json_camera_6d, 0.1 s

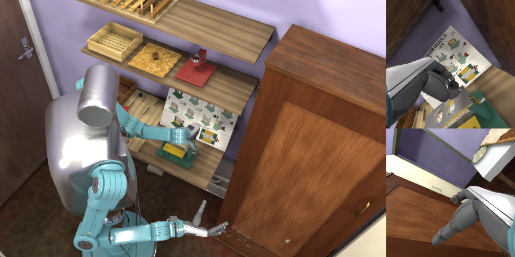R 84 335 1319, 68 -62 40, 70 71 -10, 96, tips 15 -12 123, 21 106 124, 4 106 125. L 2 45 1718, 1 45 89, -47 79 -39, 21, tips 15 -30 124, 21 -66 125, 4 -65 125. Base. Camera 1534, 8 -63 -77
{"right": {"position": [0.084, 0.335, 1.319], "rotation": [0.219, -0.348, -0.911, 0.701, 0.706, -0.101], "gripper": 0.096, "thumb": [0.015, -0.012, 0.123], "index": [0.021, 0.106, 0.124], "middle": [0.004, 0.106, 0.125]}, "left": {"position": [0.002, 0.045, 1.718], "rotation": [0.880, 0.418, -0.226, -0.475, 0.787, -0.393], "gripper": 0.021, "thumb": [0.015, -0.030, 0.124], "index": [0.021, -0.066, 0.125], "middle": [0.004, -0.065, 0.125]}, "base": [0.000, 0.000, 0.000]}

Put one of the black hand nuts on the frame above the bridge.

{"right": {"position": [0.084, 0.335, 1.319], "rotation": [0.219, -0.348, -0.912, 0.701, 0.706, -0.101], "gripper": 0.096, "thumb": [0.015, -0.012, 0.123], "index": [0.021, 0.106, 0.124], "middle": [0.004, 0.106, 0.125]}, "left": {"position": [0.001, 0.050, 1.724], "rotation": [0.879, 0.424, -0.218, -0.477, 0.790, -0.386], "gripper": 0.006, "thumb": [0.016, -0.044, 0.119], "index": [0.020, -0.058, 0.122], "middle": [0.004, -0.060, 0.123]}, "base": [0.000, 0.000, 0.000]}
